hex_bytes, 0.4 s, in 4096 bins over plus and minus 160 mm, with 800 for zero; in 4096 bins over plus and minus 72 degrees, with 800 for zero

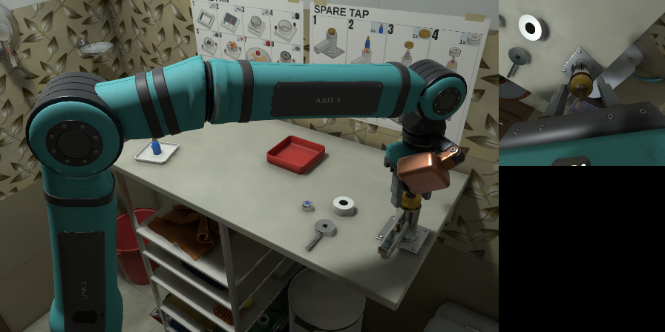R 279 524 630, 0 100 0, 96 0 27, 55. Camera 629, -4 56 83, 100 7 0

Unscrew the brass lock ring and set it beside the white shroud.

8057F98078017FF806DE2
